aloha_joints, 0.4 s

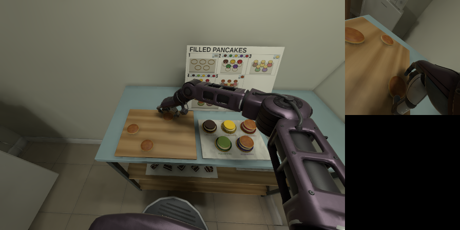R joints 85 7 -102 75 105 -41 -26, 494 149 29, 0 0 -100, 7 100 0, 35, tips 12 7 93, 13 72 94, 5 36 62, -8 34 55, -18 33 50. Torso joints 642. Base. Camera 125 20 508, 61 18 -78, 28 -96 0
[1.484, 0.128, -1.787, 1.309, 1.825, -0.723, -0.458, 0.43, 0.012, 0.007, 0.093, 0.013, 0.072, 0.094, 0.005, 0.036, 0.062, -0.008, 0.034, 0.055, -0.018, 0.033, 0.050, 0.642, 0.000, 0.000, 0.000]

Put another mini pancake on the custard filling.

[1.450, 0.121, -1.792, 1.288, 1.809, -0.707, -0.474, 0.38, 0.012, 0.010, 0.092, 0.013, 0.068, 0.094, 0.005, 0.037, 0.062, -0.009, 0.034, 0.055, -0.018, 0.033, 0.049, 0.642, 0.000, 0.000, 0.000]
